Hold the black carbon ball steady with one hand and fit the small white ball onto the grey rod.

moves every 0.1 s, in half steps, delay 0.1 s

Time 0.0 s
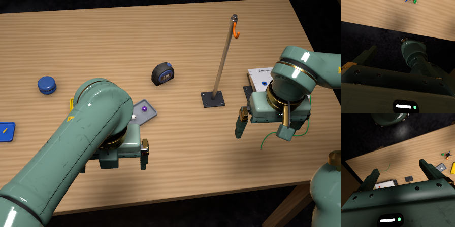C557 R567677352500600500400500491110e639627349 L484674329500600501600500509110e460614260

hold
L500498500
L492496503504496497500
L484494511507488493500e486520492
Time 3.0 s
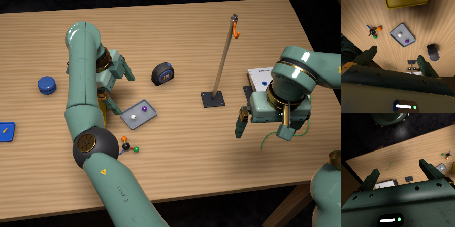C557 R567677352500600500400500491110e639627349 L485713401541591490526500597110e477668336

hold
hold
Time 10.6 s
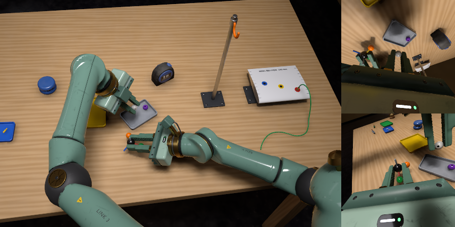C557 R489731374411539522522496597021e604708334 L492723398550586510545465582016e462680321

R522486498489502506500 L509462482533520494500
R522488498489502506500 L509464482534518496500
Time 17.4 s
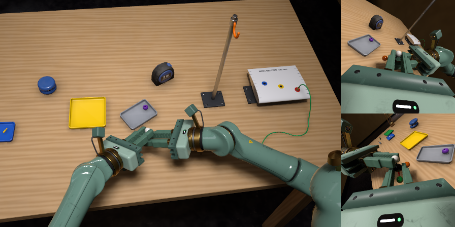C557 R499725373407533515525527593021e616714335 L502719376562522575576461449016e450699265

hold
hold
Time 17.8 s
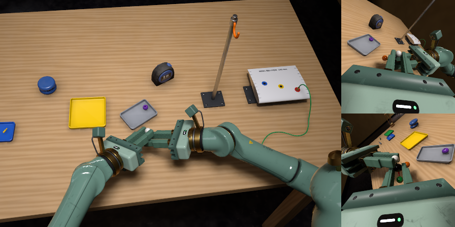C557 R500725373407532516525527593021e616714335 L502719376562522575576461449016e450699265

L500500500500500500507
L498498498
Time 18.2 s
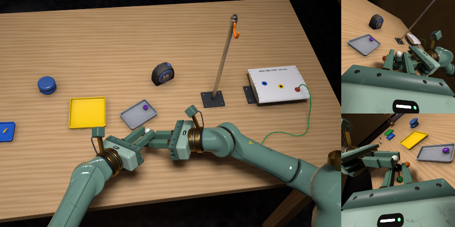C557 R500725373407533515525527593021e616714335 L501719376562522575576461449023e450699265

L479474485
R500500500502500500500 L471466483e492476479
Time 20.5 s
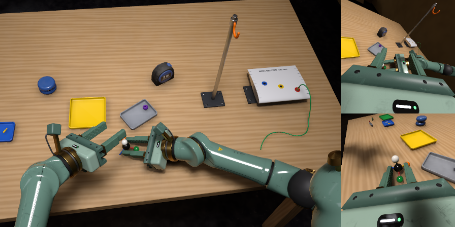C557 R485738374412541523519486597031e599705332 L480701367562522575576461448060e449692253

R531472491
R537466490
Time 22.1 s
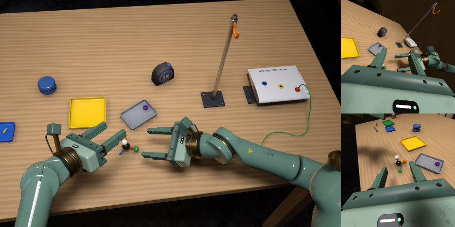C557 R500725370412541523519486597060e618711338 L480701367562522575576461448060e449692253

hold
hold
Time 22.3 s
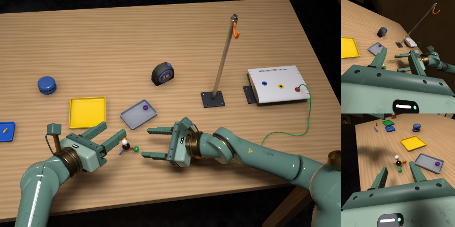C557 R500725370412541523519486597060e618711338 L480701367562522575576461448060e449692253

done
